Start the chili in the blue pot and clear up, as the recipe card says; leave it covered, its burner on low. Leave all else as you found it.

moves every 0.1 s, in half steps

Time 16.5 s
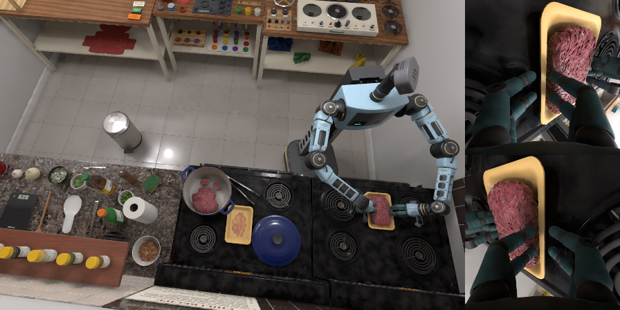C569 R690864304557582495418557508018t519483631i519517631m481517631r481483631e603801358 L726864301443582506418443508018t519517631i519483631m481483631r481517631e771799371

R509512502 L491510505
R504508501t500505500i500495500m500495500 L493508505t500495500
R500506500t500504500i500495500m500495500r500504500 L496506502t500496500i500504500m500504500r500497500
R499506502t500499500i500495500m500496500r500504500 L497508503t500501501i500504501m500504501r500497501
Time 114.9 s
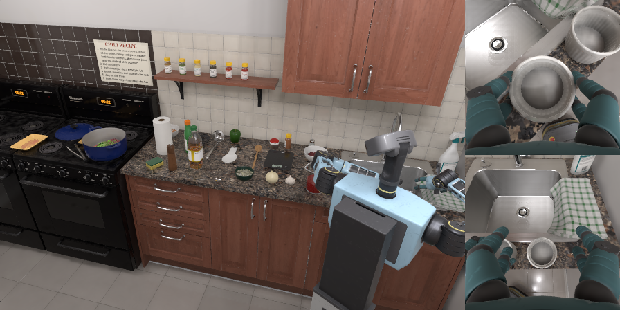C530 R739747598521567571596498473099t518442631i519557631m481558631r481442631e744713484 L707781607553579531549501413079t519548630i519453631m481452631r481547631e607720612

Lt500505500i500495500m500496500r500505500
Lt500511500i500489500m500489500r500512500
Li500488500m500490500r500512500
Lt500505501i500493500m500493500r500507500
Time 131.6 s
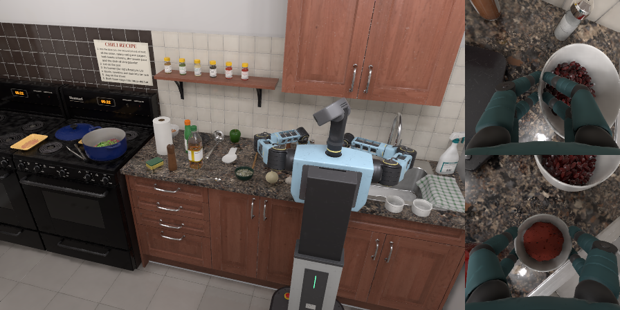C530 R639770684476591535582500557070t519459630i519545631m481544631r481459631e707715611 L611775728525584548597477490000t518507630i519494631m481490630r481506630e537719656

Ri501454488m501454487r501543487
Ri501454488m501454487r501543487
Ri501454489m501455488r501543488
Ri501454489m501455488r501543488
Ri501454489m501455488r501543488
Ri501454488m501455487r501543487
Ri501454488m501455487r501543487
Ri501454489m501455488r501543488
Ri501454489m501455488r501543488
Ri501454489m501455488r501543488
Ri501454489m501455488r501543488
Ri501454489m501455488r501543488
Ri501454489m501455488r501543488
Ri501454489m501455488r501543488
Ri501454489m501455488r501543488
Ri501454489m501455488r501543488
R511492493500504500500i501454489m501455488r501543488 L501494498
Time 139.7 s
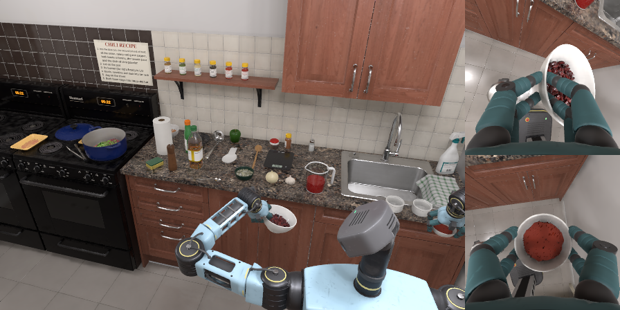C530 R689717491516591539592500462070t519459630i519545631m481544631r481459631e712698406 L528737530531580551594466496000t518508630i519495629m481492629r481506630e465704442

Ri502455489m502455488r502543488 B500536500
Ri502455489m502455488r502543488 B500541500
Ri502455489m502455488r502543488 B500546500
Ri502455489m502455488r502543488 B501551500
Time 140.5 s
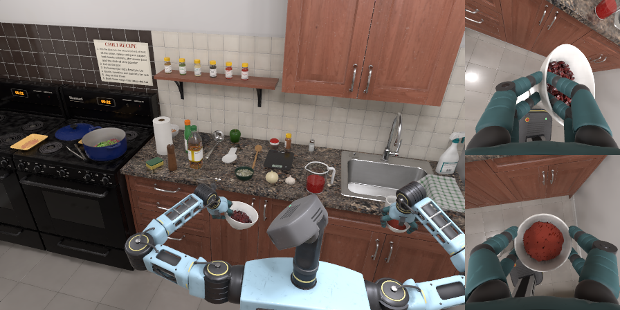C530 R648717497516591539592500462070t519459630i519545631m481544631r481459631e672698412 L487737536531580551594466496000t518508630i519495629m481492629r481506630e425704448

Ri503455489m503456488r503543488 B501568500
Ri503455489m503455488r503543488 B501571500
Ri503455489m503455488r503543488 B501572500
Ri503455489m503456488r503543488 B500573501
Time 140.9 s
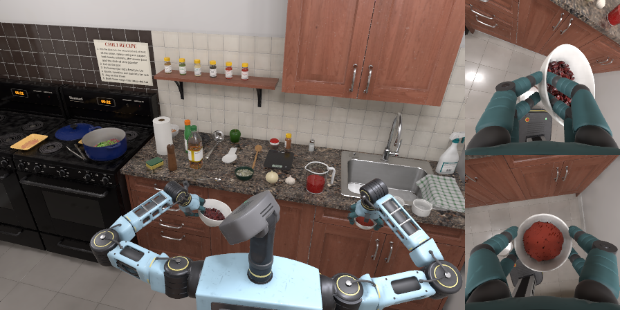C530 R619717502516591539592500462070t519459630i519545631m481544631r481459631e644698416 L457737541531580550594466496000t518508630i519495629m481492629r481506630e397704452

Ri503455488m503456487r503543487 B500574501
Rt499528496i503455489m503456488r503543488 B500574500
Ri503455489m503456488r503543488 B501574500
Ri503455489m503456488r503543488 B501573500
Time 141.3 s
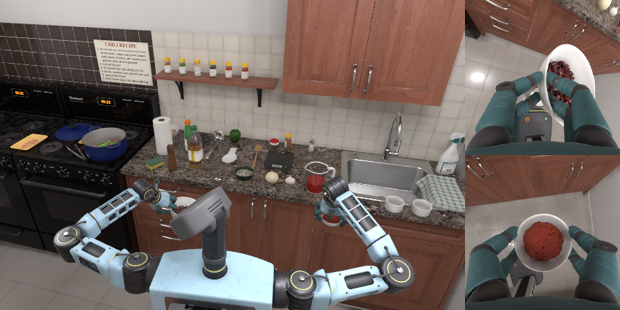C530 R588717506516591539592500462070t519459631i519545631m481544631r481458631e613698420 L427737544531580551594466496000t518508630i519495629m481492629r481506630e367704456

Ri503455488m503456487r503543487 B501572500
Ri503455488m503456487r503543487 B500570500
Ri503455489m503456488r503543488 B500569500
Ri503455489m503456488r503543488 B500566500
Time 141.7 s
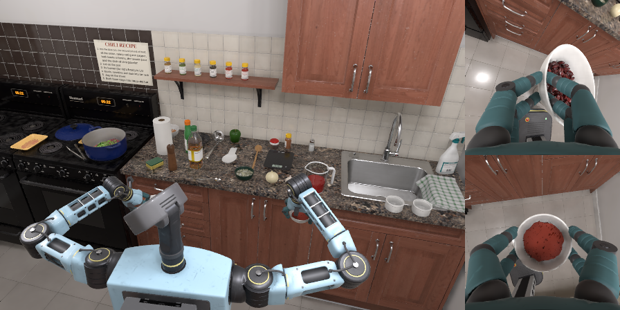C530 R559717510516591539592500462070t519459631i519545631m481544631r481458631e584698424 L398737549531580551594466496000t518508630i519495629m481492629r481506630e338704460

Ri503455489m503456488r503543488 B501563500
Ri503455489m503456488r503543488 B501559500
Ri503455489m503456488r503543488 B500555500
Ri503455489m503456488r503543488 B500551500
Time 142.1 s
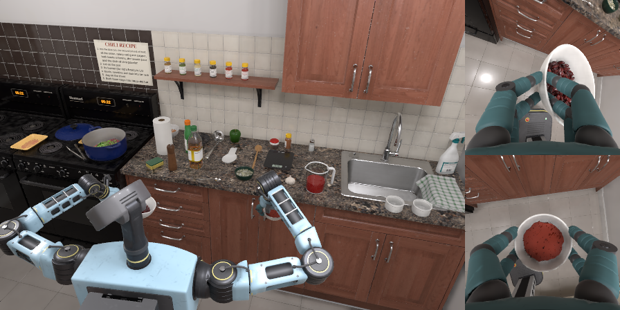C530 R535717514516591539592500462070t519459631i519545631m481544631r481458631e560698428 L374737552531580550594466496000t518508630i519495629m481492629r481506630e313704464

Ri503455489m503456488r503543488 B500547500
Ri503455489m503456488r503543488 B501542500
Ri503455489m503456488r503543488 B500537500
Ri503455489m503456488r503543488 B500531500
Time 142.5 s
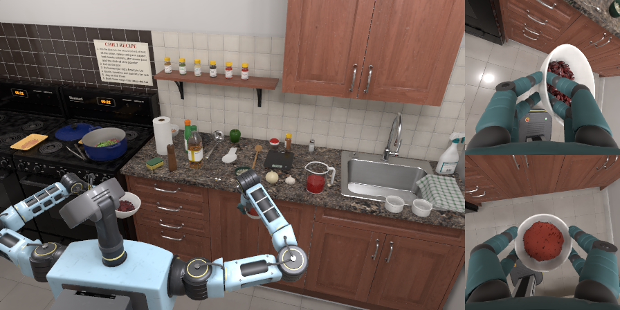C530 R519717516516591539592500462070t519459631i519545631m481544631r481458631e542698430 L357737555531580551594466496000t518508630i519495629m481492629r481506630e295704467

Ri503455489m503456488r503543488 B500526500
Ri503455489m503456488r503543488 B501520500
Ri503455489m503456488r503543488 B500514500
Ri503455489m503456488r503543488 B500508500
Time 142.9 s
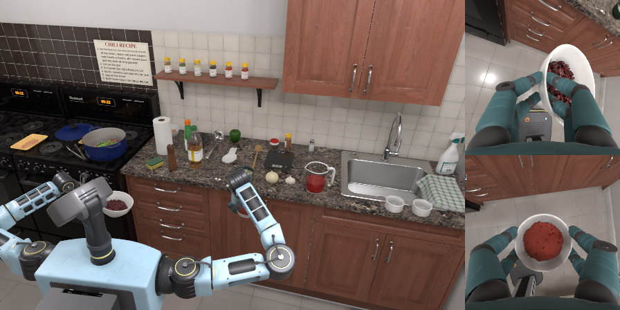C530 R511717517516591539592500462070t519459631i519545631m481544631r481458631e533698432 L350737556531580551594466496000t518508630i519495629m481492629r481506630e287704468

Ri503455489m503456488r503543488
Ri503455489m503456488r503543488 B503502501
Ri503455489m503456488r503543488 B508503502
Ri503455489m503456488r503543488 B513505504
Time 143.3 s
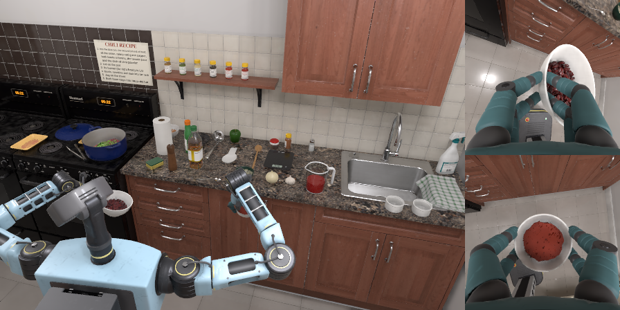C530 R511717518516591539593500462070t519459631i519545631m481544631r481459631e532698434 L349736557531580551594466496000t518508630i519495629m481492629r481506630e285704469

Ri503455489m503456488r503543488 B518507505
Ri503455489m503456488r503543488 B522509507
Ri503455489m503456488r503543488 B527511508
Ri503455489m503456488r503543488 B531512510
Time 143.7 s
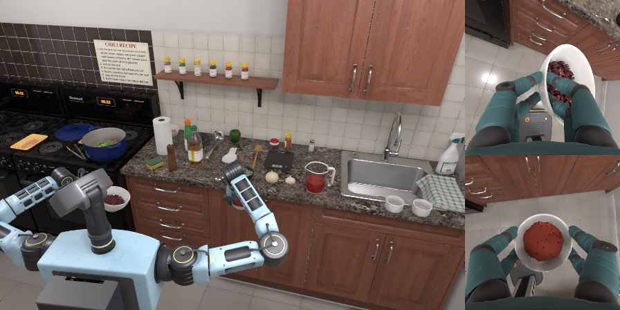C530 R506717531515591539593500464070t519459631i519545631m481544631r481458631e529698445 L343737566530580551594466498000t518508630i519495629m481492629r481506630e282704476

Ri503455489m503456488r503543488 B535514511
Ri503455489m503456488r503543488 B538516512
Ri503455489m503456488r503543488 B542517512
Ri503455489m503456488r503543488 B546519514
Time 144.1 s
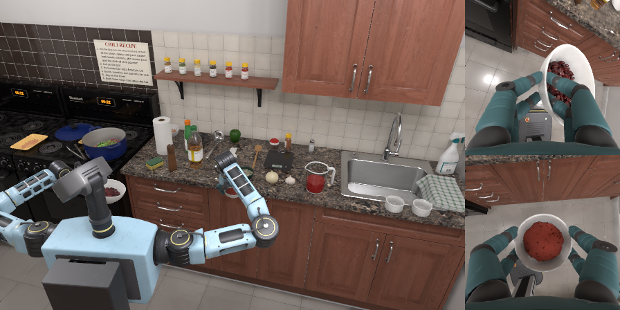C530 R497717552514591540595500467070t519459631i519545631m481544631r481459631e524698465 L334737581528580552594466502000t518508630i519495629m481492629r481506630e276704488

Ri503455489m503456488r503543488 B550520515
Ri503455489m503456488r503543488 B553522516
Ri503455489m503456488r503543488 B555522517
Ri503455489m503456488r503543488 B557524518
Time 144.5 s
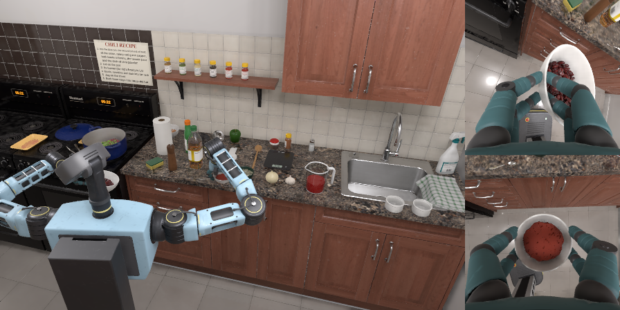C530 R484717579512591541596500472070t519459631i519545631m481544631r481458631e516698493 L320737601526580554594466506000t518508630i519495629m481492629r481506630e267704504

Ri503455489m503456488r503543488 B560525518
Ri503455489m503456488r503543488 B562526518
Ri503455489m503456488r503543488 B563526519
Ri503455489m503456488r503543488 B564526520
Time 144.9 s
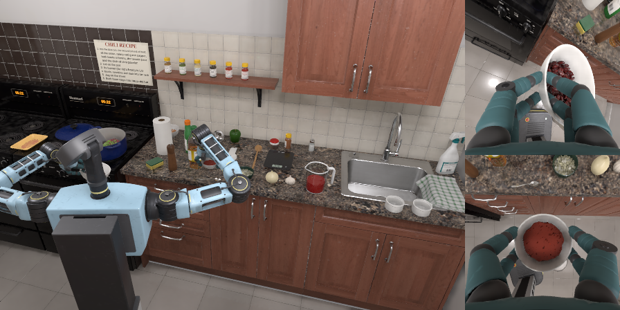C530 R468717610510591541597500477070t519459631i519545631m481544631r481458631e504698525 L302737623523580555593466511000t518508630i519495629m481492629r481506630e255704523

Ri503455489m503456488r503543488 B565526520
Ri503455489m503456488r503543488 B565527520
Ri503455489m503456488r503543488 B565527520
Ri503455489m503456488r503543488 B565527520
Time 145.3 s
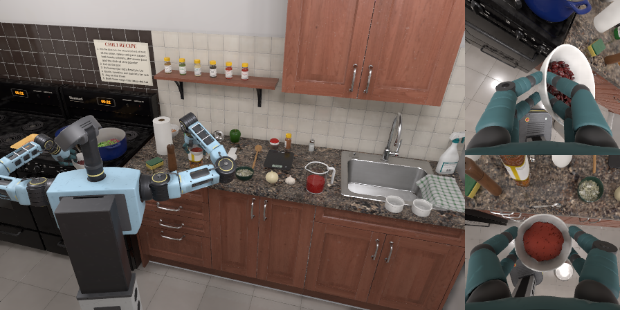C530 R449717641507591542599500483070t519459631i519545631m481544631r481458631e490698559 L283737644519580556593466516000t518508630i519495629m481492629r481506630e241704542

Ri503455489m503456488r503543488 B565527520
Ri503455489m503456488r503543488 B564527520
Ri503455489m503456488r503543488 B562526519
Ri503455489m503456488r503543488 B560525518
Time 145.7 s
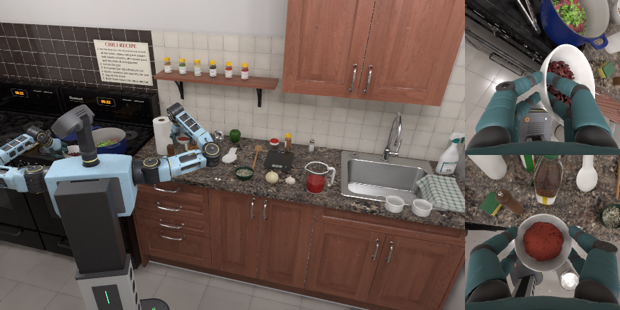C530 R428717671505591542599500488070t519459631i519545631m481544631r481458631e474698591 L262737665516580557592466522000t518508630i519495629m481492629r481506630e226704560

Ri503455488m503456488r503543488 B559524518
Ri503455488m503456488r503543488 B557523517
Ri503455489m503456488r503543488 B554522517
Ri503455489m503456488r503543488 B551521516
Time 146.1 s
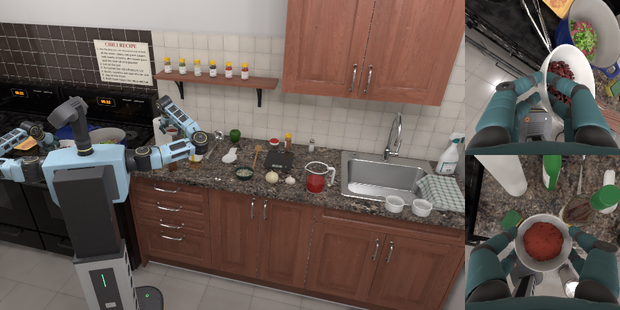C530 R409717696503591542600500493070t519459631i519545631m481544631r481458631e458698619 L243737681513580558590466526000t518508630i519495629m481492629r481506630e212704576

Ri503455489m503456488r503543488 B548520515
Ri503455488m503456488r503543488 B544518513
Ri503455488m503456488r503543488 B540517512
Ri503455489m503456488r503543488 B537515511
